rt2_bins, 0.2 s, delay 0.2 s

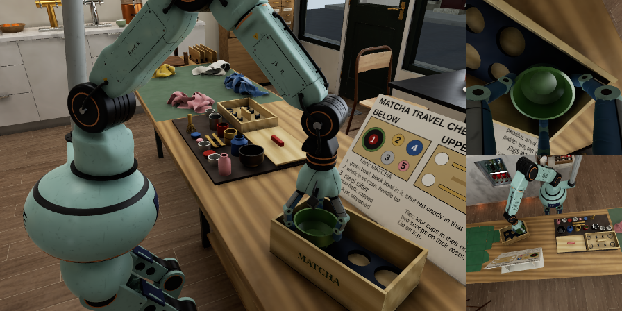R 347 -374 80, 1 0 -100, -29 96 -1, 92, tips 0 -57 147, 46 25 147, -47 26 147. Base. Camera -55 -878 583, 34 82 -47, 92 -39 -2

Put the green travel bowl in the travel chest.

0 128 129 123 128 128 128 118 128 128 128 128 128 128 128 128 128 128 128 128
